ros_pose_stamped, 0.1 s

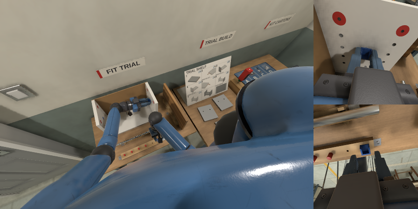R 286 -125 70, -23 0 -97, 0 -100 0, 40. L 531 -149 153, 1 -97 -26, -100 0 -1, 24. Base. Camera 92 -28 891, 46 -20 -87, -40 -92 0
right_pose: {position: {x: 0.2861, y: -0.1254, z: 0.0695}, orientation: {x: 0.994, y: 0.000, z: -0.114, w: 0.001}}
right_gripper: {position: 0.0401}
left_pose: {position: {x: 0.5308, y: -0.1492, z: 0.1533}, orientation: {x: 0.560, y: -0.561, z: 0.435, w: 0.428}}
left_gripper: {position: 0.0238}
base: {forward: 0.0000, left: 0.0000, turn_left: 0.000}

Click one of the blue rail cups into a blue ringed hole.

right_pose: {position: {x: 0.2861, y: -0.1249, z: 0.0696}, orientation: {x: 0.994, y: 0.000, z: -0.114, w: 0.001}}
left_pose: {position: {x: 0.5307, y: -0.1517, z: 0.1542}, orientation: {x: 0.560, y: -0.561, z: 0.435, w: 0.428}}
left_gripper: {position: 0.0000}
base: {forward: 0.0000, left: 0.0002, turn_left: 0.000}
